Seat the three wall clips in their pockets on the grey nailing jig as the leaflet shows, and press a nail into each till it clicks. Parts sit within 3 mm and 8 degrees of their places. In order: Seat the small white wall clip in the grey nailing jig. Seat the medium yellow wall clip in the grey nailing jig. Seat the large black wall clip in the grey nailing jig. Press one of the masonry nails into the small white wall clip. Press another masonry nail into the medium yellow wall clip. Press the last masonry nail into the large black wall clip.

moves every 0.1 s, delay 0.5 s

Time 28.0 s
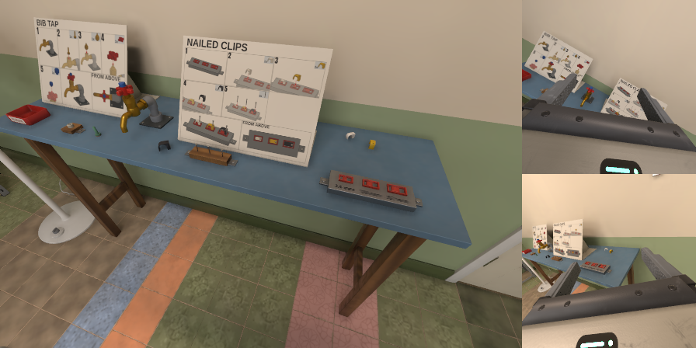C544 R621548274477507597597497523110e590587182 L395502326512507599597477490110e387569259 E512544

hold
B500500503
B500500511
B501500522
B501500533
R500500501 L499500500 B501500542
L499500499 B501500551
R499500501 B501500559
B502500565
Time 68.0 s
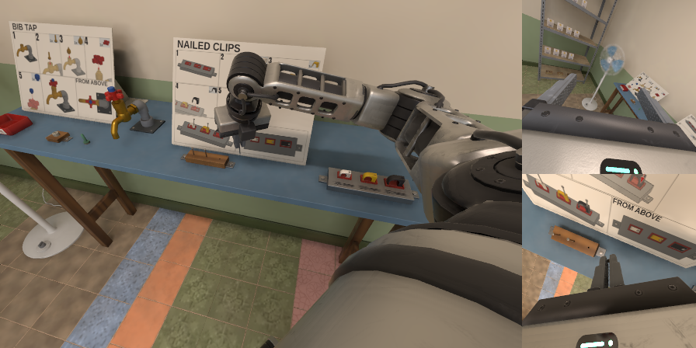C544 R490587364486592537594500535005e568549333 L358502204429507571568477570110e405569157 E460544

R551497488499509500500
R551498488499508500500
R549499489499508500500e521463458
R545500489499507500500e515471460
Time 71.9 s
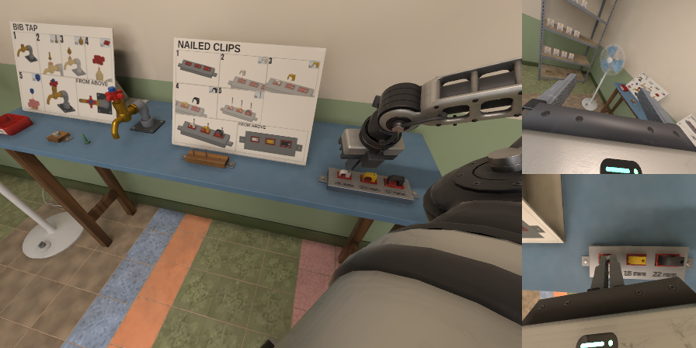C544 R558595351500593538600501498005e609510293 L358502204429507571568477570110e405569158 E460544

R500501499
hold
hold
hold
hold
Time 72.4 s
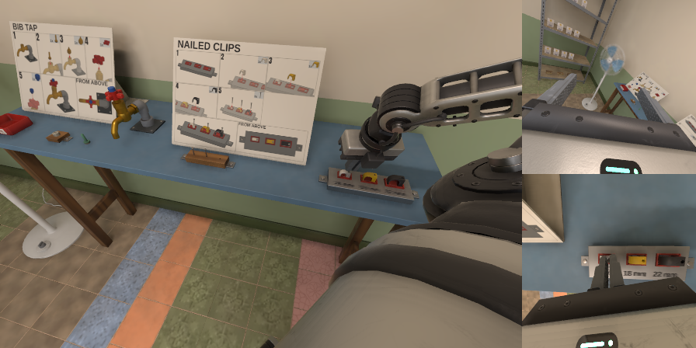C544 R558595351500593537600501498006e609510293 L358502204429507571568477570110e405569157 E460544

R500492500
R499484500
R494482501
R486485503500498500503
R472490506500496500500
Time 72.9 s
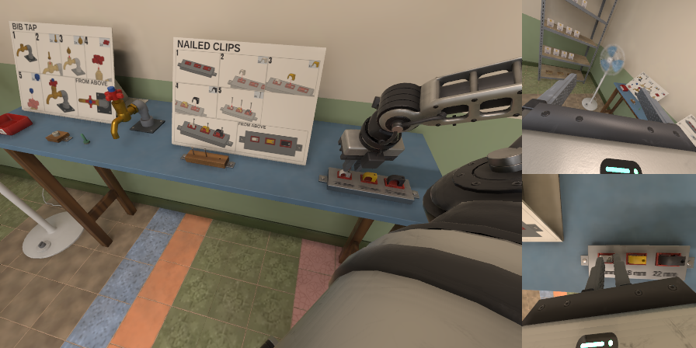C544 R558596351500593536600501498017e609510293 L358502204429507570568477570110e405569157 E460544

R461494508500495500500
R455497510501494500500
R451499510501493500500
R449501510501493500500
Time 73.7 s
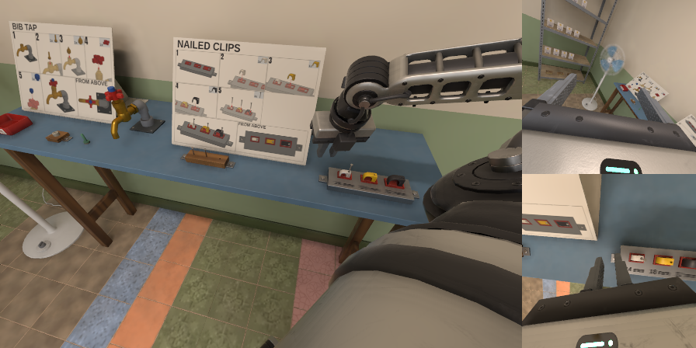C544 R538587355497593537600501507020e605517303 L358502204429507570568477570110e405569157 E460544

R448502510502492500500e457523523
R449501510502492500500
R450502510501492501500
R450502510501493501500
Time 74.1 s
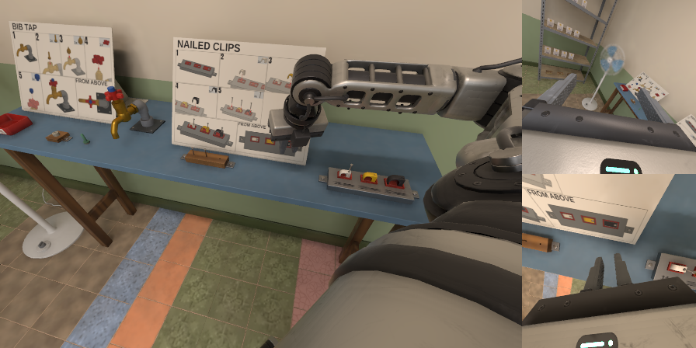C544 R515587359493593537598500519020e592536321 L358502204429507570568477570110e405569157 E460544

R452502509501493501500
R456502508501494500500
R462503508501495500500
R470505507501496501500
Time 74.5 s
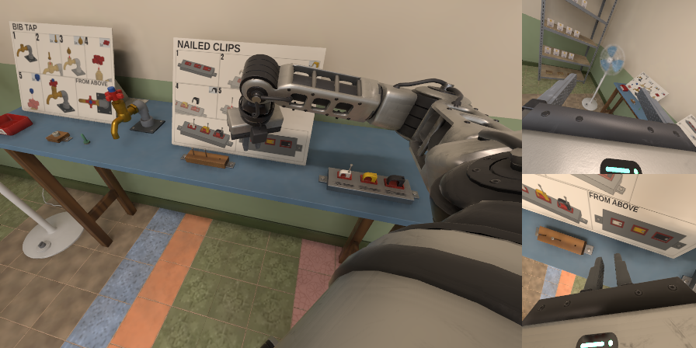C544 R492588364488592537595500531020e572548331 L358502204429507570568477570110e405569157 E460544

R477507505500497501500
R487508503
R495509501
R499506500
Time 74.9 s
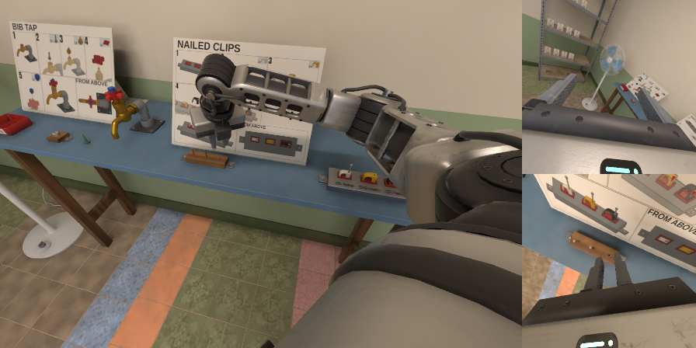C544 R472589367485592537592499540020e552553336 L358502204429507570568477570110e405569157 E460544

hold
R500500500
hold
hold
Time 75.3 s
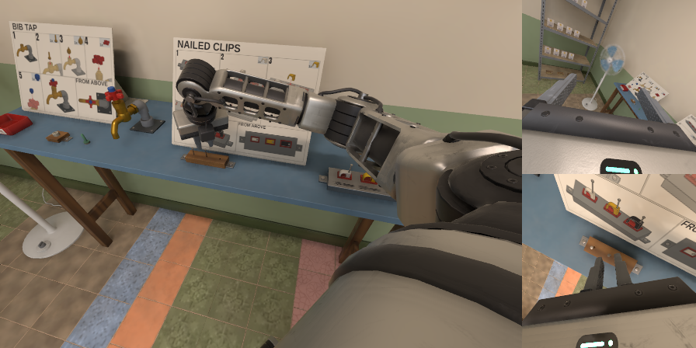C544 R463592369483592536590500543020e543554336 L358502204429507570568477570110e405569157 E460544

R499505502501499500500
R499510504
R499510503
R500508501
R500506500500500501500
R500505500500500501480
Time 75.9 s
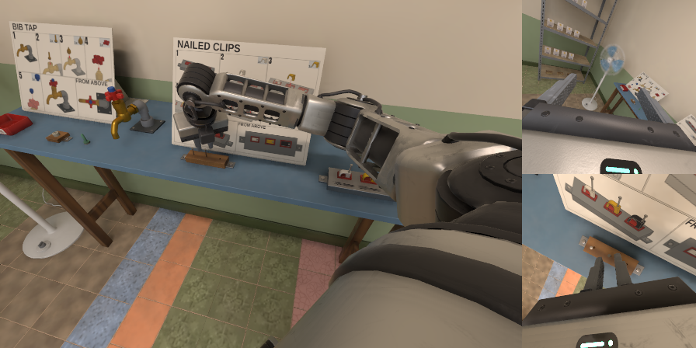C544 R463594370483591537590500543020e543555336 L358502204429507570568477570110e405569157 E460544

R500503500
R500502500
hold
hold
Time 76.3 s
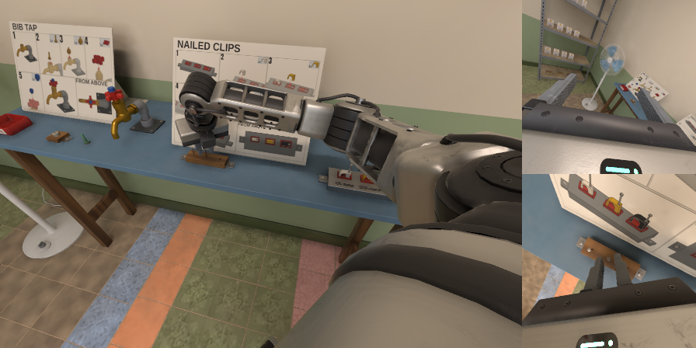C544 R463598370482591537590500544020e542556335 L358502204429507570568477570110e405569157 E460544

R500499500
R500494499
R500488500
R501484500
R508482498500502500500
R518480496500503500500
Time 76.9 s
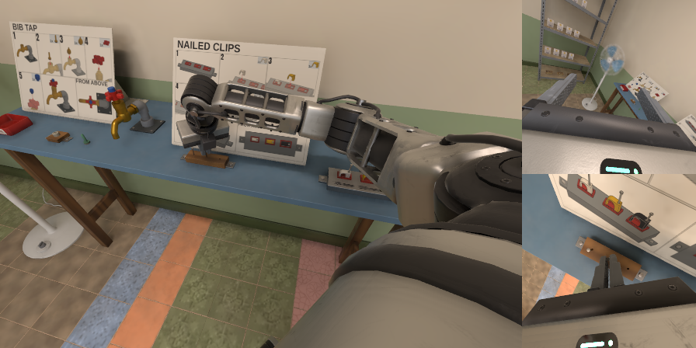C544 R463599371482591537590500544005e543557335 L358502204429507570568477570110e405569157 E460544

R530479493500504500500
R540480491500506500500
R547483490500507500500
R550486489500508500500
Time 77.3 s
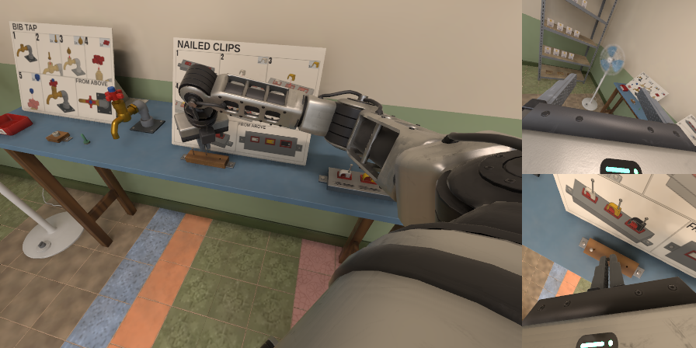C544 R463593370482591537590500543005e543555335 L358502204429507570568477570110e405569157 E460544

R551488488500508500500
R552490488500509499500
R553492488501509499500
R553494488501509500500
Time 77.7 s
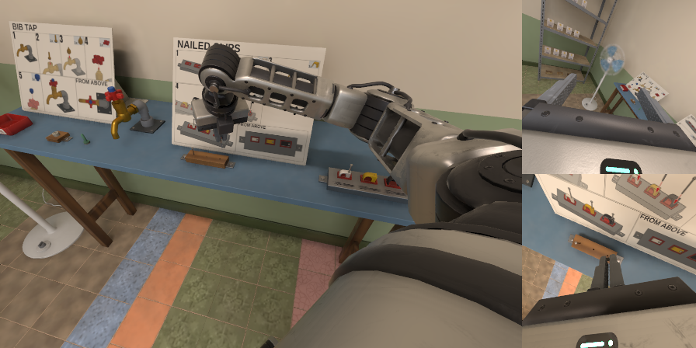C544 R478584367484591539593501536005e554551336 L358502204429507571568477570110e405569157 E460544

R553496487500509500500
R552497487500509500500
R552499488500509500500
R553500487500509500500e534458454
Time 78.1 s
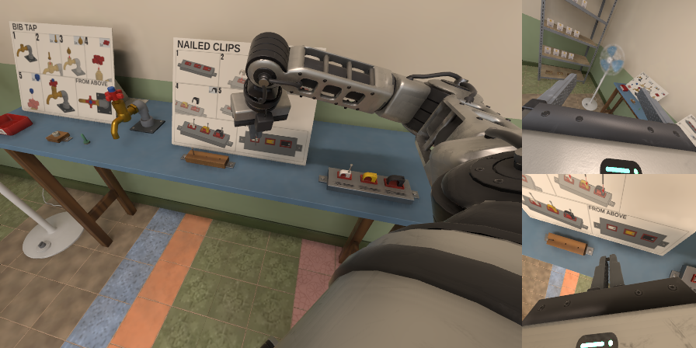C544 R501579362490590542597500524005e574546331 L358502204429507571568477570110e405569157 E460544

R553502487500509500500
R552503487500509500500
R552505487501508500500
R550507487501507500500
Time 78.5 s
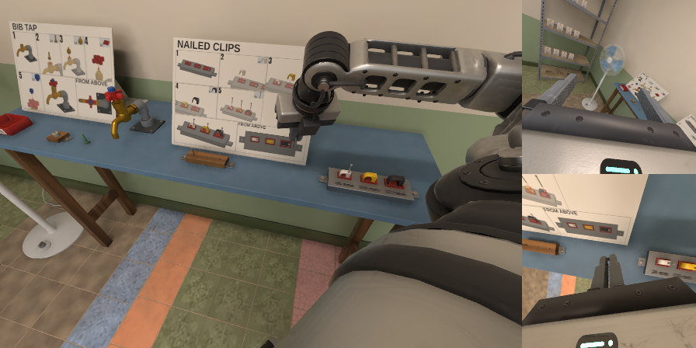C544 R524577356495590544599500510005e595532318 L358502204429507571568477570110e405569157 E460544

R545508488500507499500
R539510490500506499500
R532511492500504500500
R524512494500503500500
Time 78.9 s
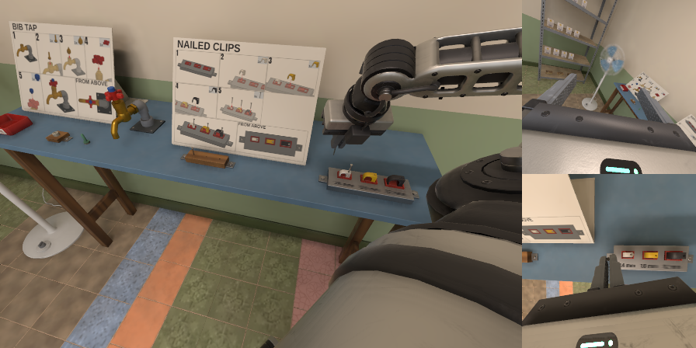C544 R548578350501589545600500497005e608514296 L358502204429507570568477570110e405569157 E460544

R514512496
R506511498500501499500
R502506500
hold
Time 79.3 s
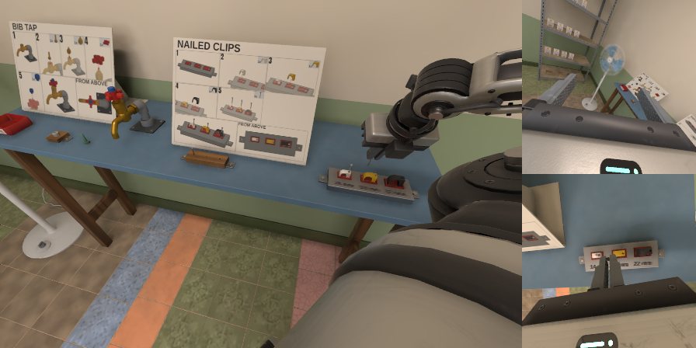C544 R567582345505589545599500487005e611504277 L358502204429507571568477570110e405569157 E460544

hold
hold
hold
R500501501
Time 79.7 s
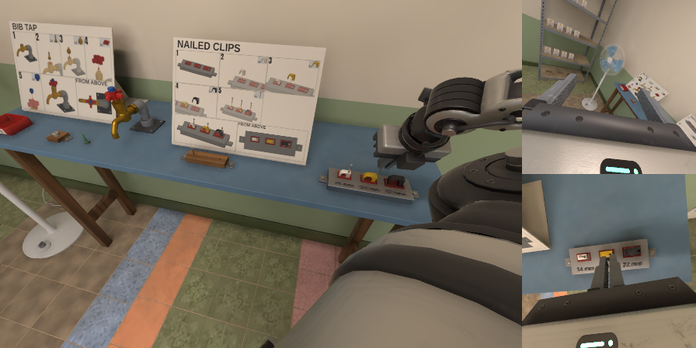C544 R572587344507589545599500485005e611503273 L358502204429507571568477570110e405569157 E460544

R500503502
R500504504
R500503504500501501500
R501503504
R501504504
R500504502
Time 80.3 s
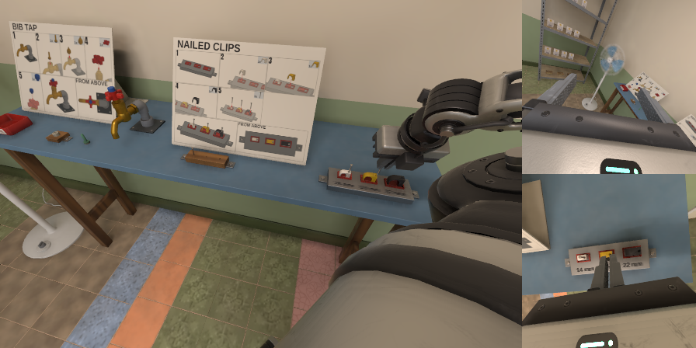C544 R572587344507589545599500485005e612503273 L358502204429507570568477570110e405569157 E460544

R500504500
R500505500
R500505500
R500505500
